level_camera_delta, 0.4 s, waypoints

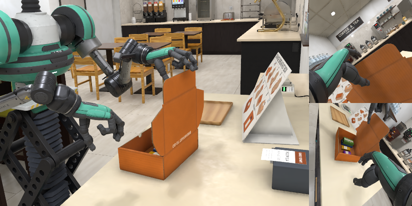R -154 343 825, 15 98 9, 86 -17 48, 55, tips 15 12 124, 24 82 126, 6 82 125, -10 40 66, -22 39 59. L 73 216 994, 57 74 -36, -62 67 40, 85, tips 15 3 125, 24 -97 126, 7 -97 125, -10 -41 65, -21 -39 60. Base. Camera 495, -2 28 96, 100 5 0

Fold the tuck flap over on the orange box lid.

R500500500500500500499t500500500i500500500m500500500r500500500l500500499 L498535501489500483500t500500500i500500500m500500500r500500500l500500499 B500500500
